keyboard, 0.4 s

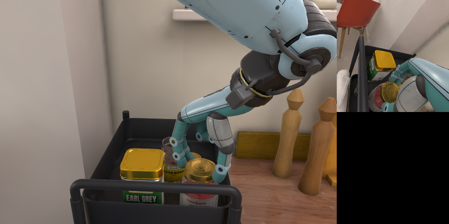R 60 274 411, 1 100 0, -73 0 68, 53, tips 18 20 148, 28 91 149, 6 91 148, -12 48 74, -25 47 67. Camera 1069, 0 38 92, 100 0 0

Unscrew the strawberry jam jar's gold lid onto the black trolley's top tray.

> d1 r5 s1 x15 thumb -1 2 0 index 0 -1 0 middle 0 -1 0 ring 0 1 -2 little -1 0 -3
